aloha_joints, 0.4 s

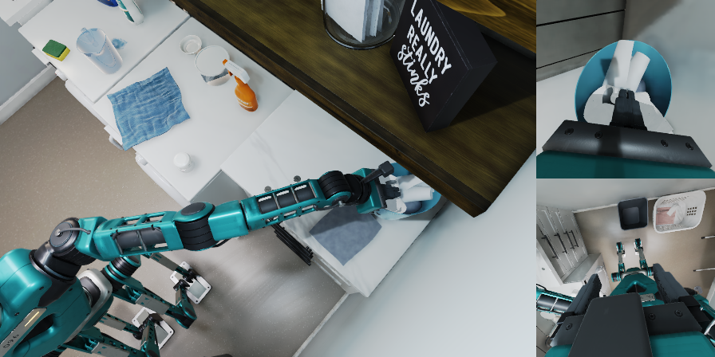R joints 160 -3 -125 57 -15 108 -131, 347 11 451, 0 0 -100, 0 -100 0, 94. L joints 106 40 127 26 53 36 -15, 530 796 158, 48 57 -67, 77 -64 0, 2. Torso joints 135. Camera 536 469 1030, -30 18 -94, 76 64 -12
[1.848, 0.703, 2.218, 0.451, 0.924, 0.620, -0.260, 0.02, 2.796, -0.055, -2.181, 1.003, -0.263, 1.880, -2.283, 1.00, 0.135]

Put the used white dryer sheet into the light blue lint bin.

[1.843, 0.703, 2.212, 0.446, 0.933, 0.624, -0.258, 0.37, 2.797, -0.053, -2.181, 1.009, -0.263, 1.876, -2.282, 1.00, 0.136]
